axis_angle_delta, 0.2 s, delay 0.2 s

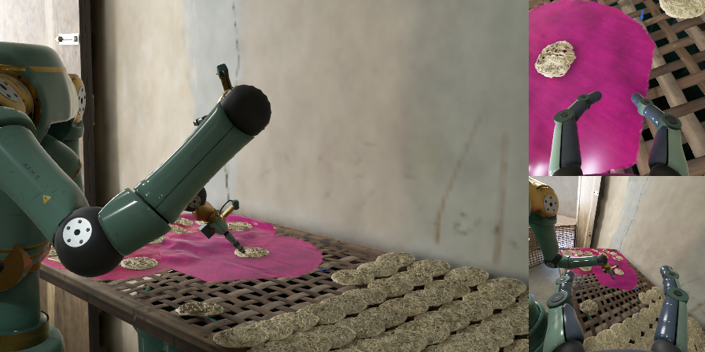R 379 -75 1168, -18 98 -7, 91 20 36, 83, tips 0 -50 96, 0 49 97. L 380 342 837, 57 37 -73, 40 -90 -15, 30, tips 0 20 96, 0 -20 97. Camera 438 -1083 1240, 0 99 -17, 100 0 2

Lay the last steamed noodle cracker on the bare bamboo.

right position: 0.0 0.0 0.0; rotation: -0.12 -0.97 0.22 0.1
left position: 2.3 9.1 -0.3; rotation: 0.05 -0.14 0.99 12.0; gripper: 2.9; thumb: 0.0 0.0 0.0; index: 0.0 0.0 0.0
